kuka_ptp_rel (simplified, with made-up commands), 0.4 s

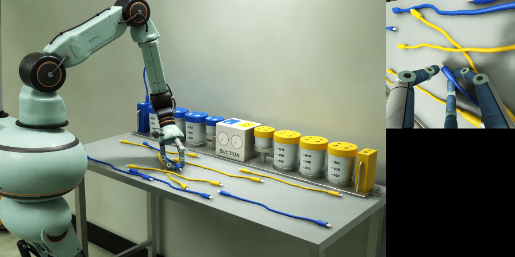R joints 13 52 111 -64 35 -23, 380 -226 20, -18 -50 -85, 28 80 -53, 26, tips 0 -33 147, 14 8 148, -11 8 147. Torso joints 315. Base. Camera -973 -1488 676, 72 64 -27, 66 -75 0

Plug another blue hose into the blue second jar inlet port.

PTP_REL {A1 -2.97, A2 2.57, A3 -1.86, A4 -1.84, A5 6.49, A6 4.28}
GRIP(23.2)
SET_index({index_x -3.0, index_y -1.1, index_z -2.1})
SET_middle({middle_x -1.3, middle_y -0.9, middle_z 0.3})
